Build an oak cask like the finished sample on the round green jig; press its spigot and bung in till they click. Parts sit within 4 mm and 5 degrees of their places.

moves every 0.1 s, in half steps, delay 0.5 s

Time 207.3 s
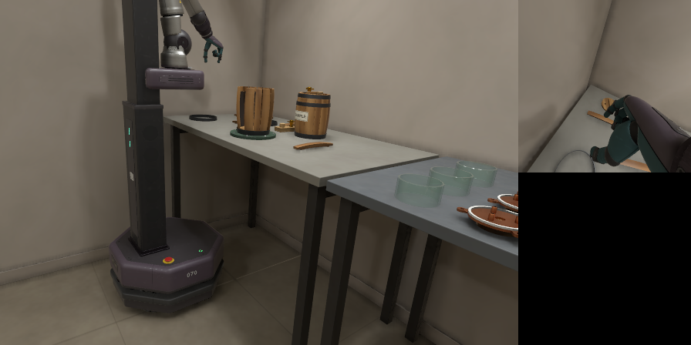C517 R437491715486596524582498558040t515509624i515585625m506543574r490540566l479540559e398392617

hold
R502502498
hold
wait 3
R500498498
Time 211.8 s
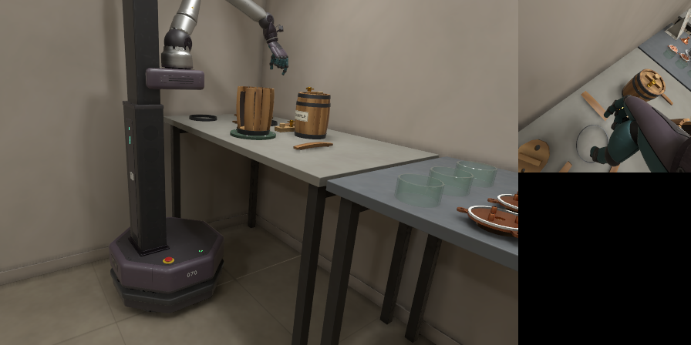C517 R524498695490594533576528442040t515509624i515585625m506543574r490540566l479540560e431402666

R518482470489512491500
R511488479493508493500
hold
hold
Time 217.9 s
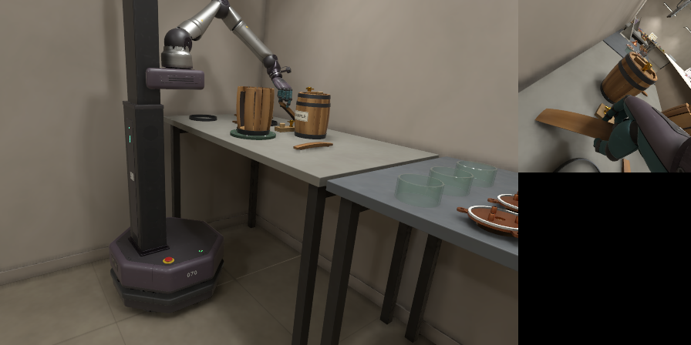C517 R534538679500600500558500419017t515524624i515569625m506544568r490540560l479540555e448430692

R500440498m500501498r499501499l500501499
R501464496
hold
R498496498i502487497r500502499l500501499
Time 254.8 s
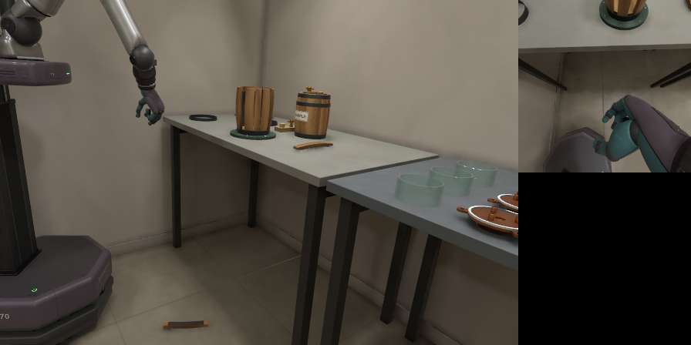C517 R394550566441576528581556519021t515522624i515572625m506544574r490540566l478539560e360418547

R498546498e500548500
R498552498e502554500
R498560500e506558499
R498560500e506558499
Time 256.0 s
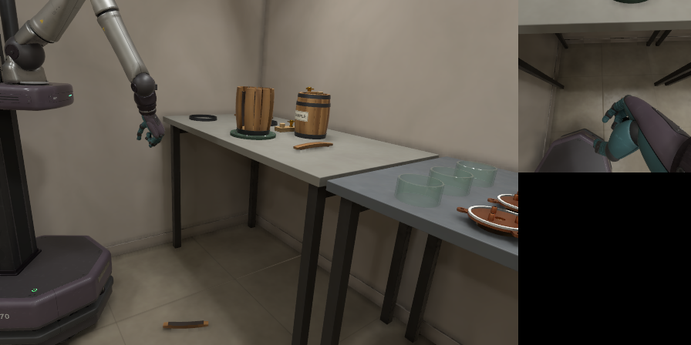C517 R394573566441576528581556519021t515522624i515572625m506544574r490540566l478539560e361440546

R498548500e500548500
R498546500e498548502
R498548498e500550502
R498548498e500550502
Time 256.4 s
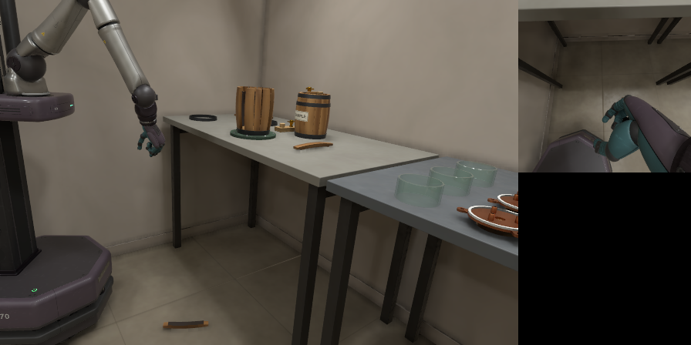C517 R394582566441576528581556518021t515522624i515572625m506544574r490540566l478539560e361449546

R500548500e500550500
R500550500e500552500
R500550500e500552500
R498552500e500552500
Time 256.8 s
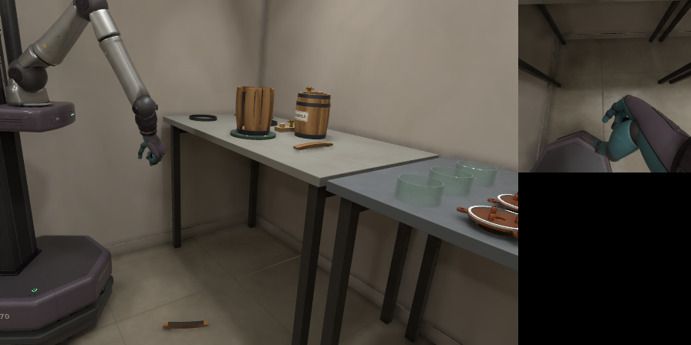C517 R394591566441576528581556518021t515522624i515572625m506544574r490540566l478539560e361458546

R498550500e500550500
R498548500e500550500
R498550500e500550500
R498548500e500550502
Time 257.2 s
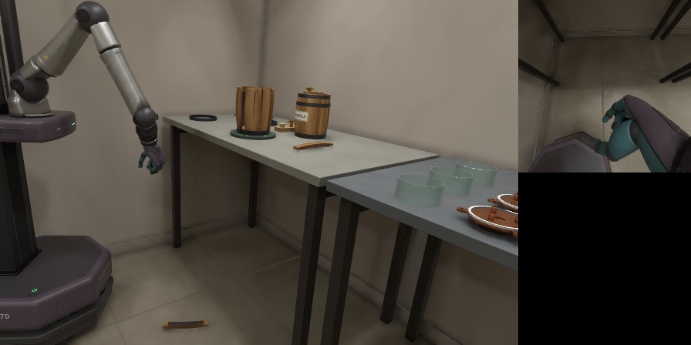C517 R394600566441576528581556519021t515522624i515572625m506544574r490540566l478539560e361467546

R498550500e500550500
R500550498e502550500
R500548498e502550500
R500544498e500546502
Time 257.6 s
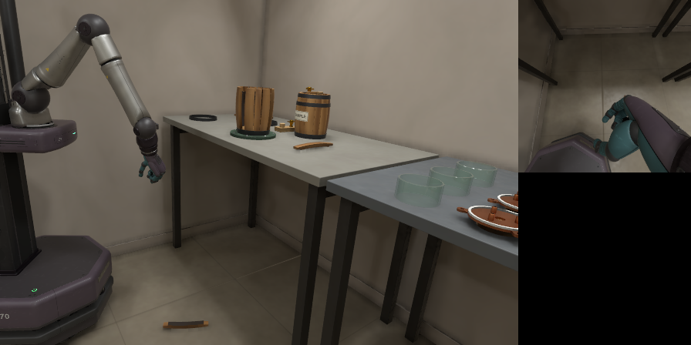C517 R394609566441576528581556519021t515522624i515572625m506544574r490540566l478539560e361477546

R498544500e498546500
R498546500e498548500
R498550500e500552500
R498552500e500552500
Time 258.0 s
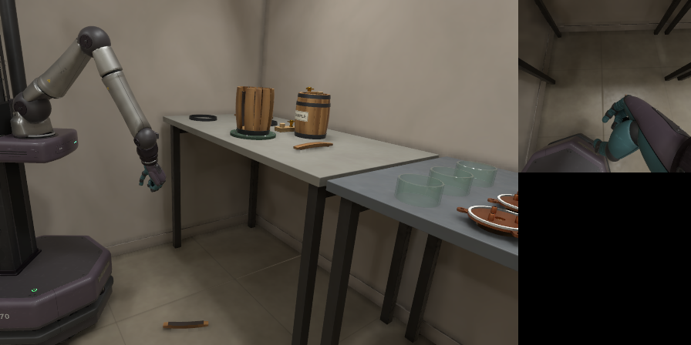C517 R394619566441576528581556519021t515522624i515572625m506544574r490540566l478539560e361486546

R498550500e500552502
R500552500e502554500
R500550500e502552500
R500548500e500550500
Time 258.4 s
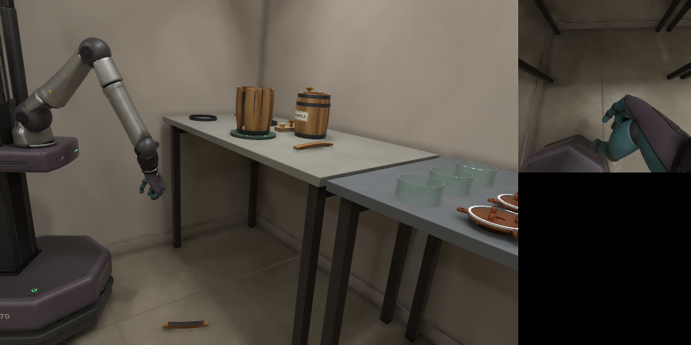C517 R394627566441576528581556518021t515522624i515572625m506544574r490540566l478539560e361494546

R498546500e498548502
R498544500e496546501
R498540500e494544503
R500532500e496536503
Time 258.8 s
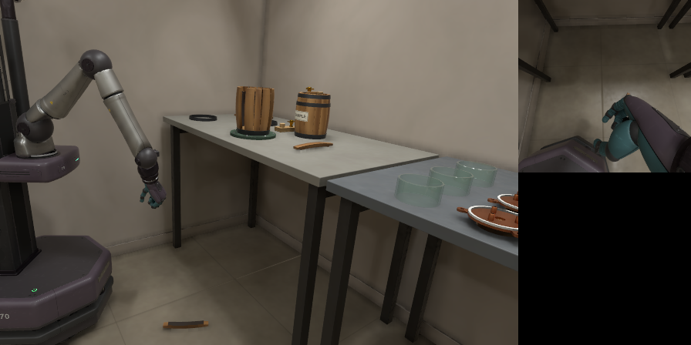C517 R394637566441576528581556519021t515522624i515572625m506544574r490540566l478539560e361504546

R500524500e498528502
R500516500e500518500
R498510498e502510500
hold
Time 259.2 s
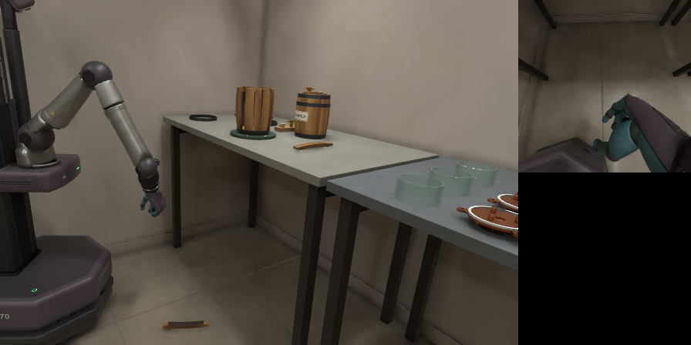C517 R394645566441576528581556518021t515522624i515572625m506544574r490540566l478539560e361513547

hold
hold
hold
R500504500
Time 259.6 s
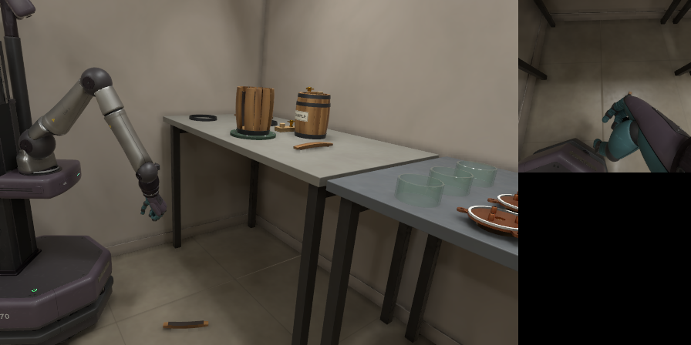C517 R394649566441576528581556519021t515522624i515572625m506544574r490540566l478539560e360518547

R500512500e500514500
R500524500e500524500
R498534500e498536500
R498544500e500544500
R498554500e504554499
R500560500e506558497
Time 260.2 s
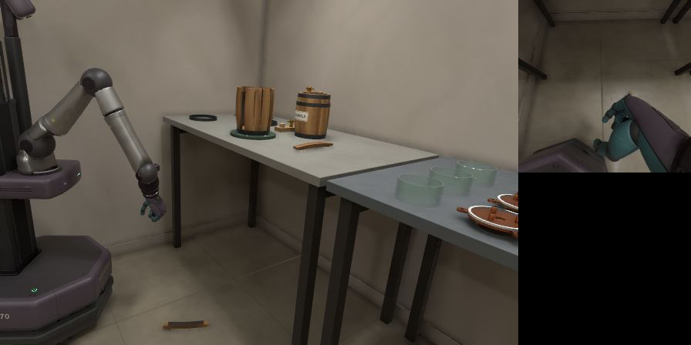C517 R394650566441576528581556519021t515522624i515572625m506544574r490540566l478539560e360519547

R500556500e504556497
R500552500e502552498
R500548500500500498500e500550500
R498548500e500550500
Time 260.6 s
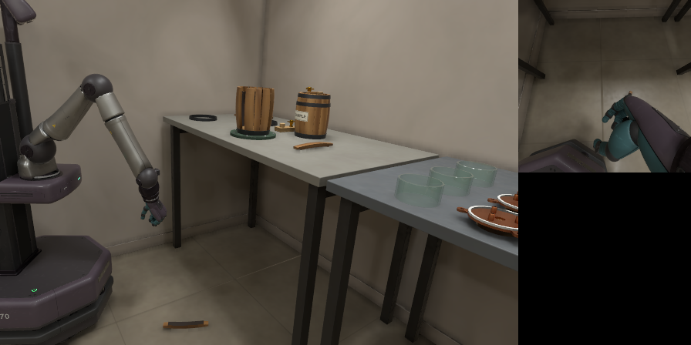C517 R394656566441576528581556519021t515522624i515572625m506544574r490540566l478539560e360524547

R498550500e500550500
R498548500e500550500
R500550500e502552500
R500548500e500550502
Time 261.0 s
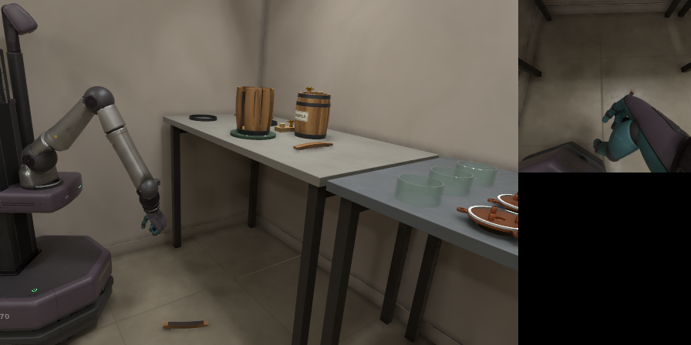C517 R394666566441576528581556519021t515522624i515572625m506544574r490540566l478539560e361534546

R500550500e500552502
R498550500e500552500
R498550500e502552500
R500546500e500548500
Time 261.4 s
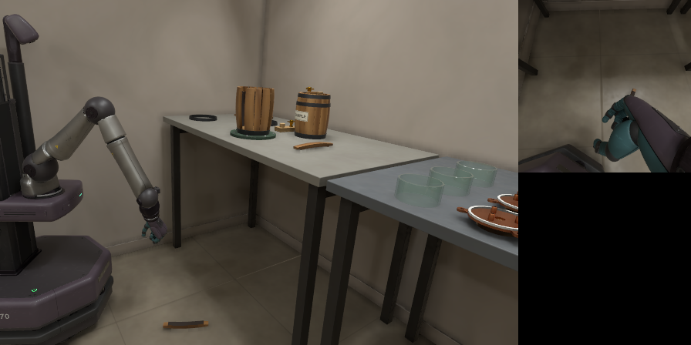C517 R394675566442576528581555519021t515522624i515572625m506544574r490540566l478539560e361543546

R500546498e500548500
R500546500e500548500
R498548500e502550500
R498546500e500548500
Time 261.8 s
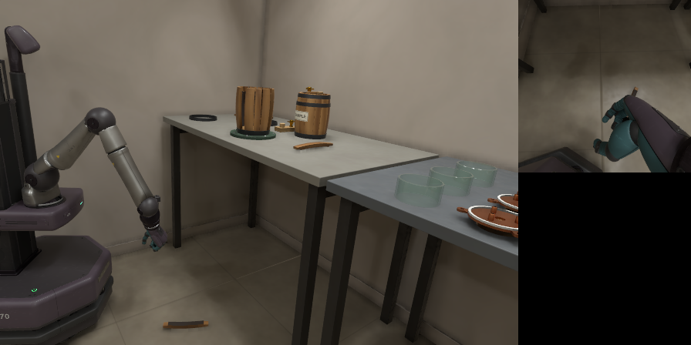C517 R394684566441576528581555519021t515522624i515572625m506544574r490540566l478539560e361553546

R500546500e500550500
R500548500e500550500
R500548500e500550500
R500542500e498546502
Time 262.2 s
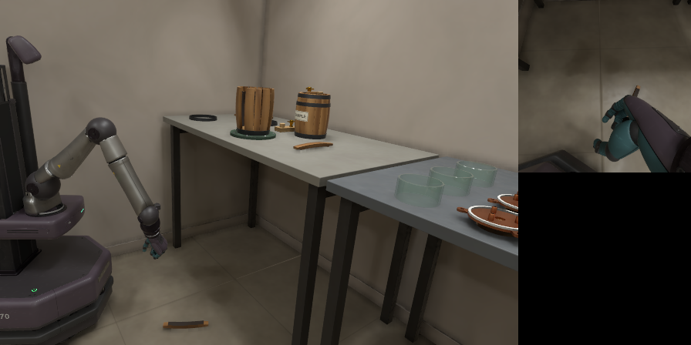C517 R394693566441576528581555519021t515522624i515572625m506544574r490540566l478539560e361561546

R500532500e494538503
R500520500e494524503
hold
hold
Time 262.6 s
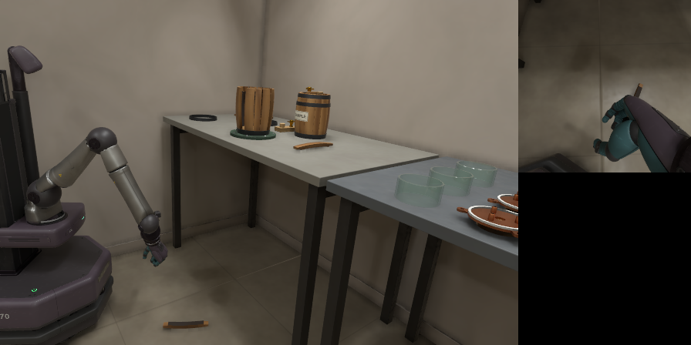C517 R394702566441576528581555519021t515522624i515572625m506544574r490540566l478539560e361570546

hold
R511510491497514496500t500493500i499507500
R524520485493530489500
R540536475488550480500i500506500
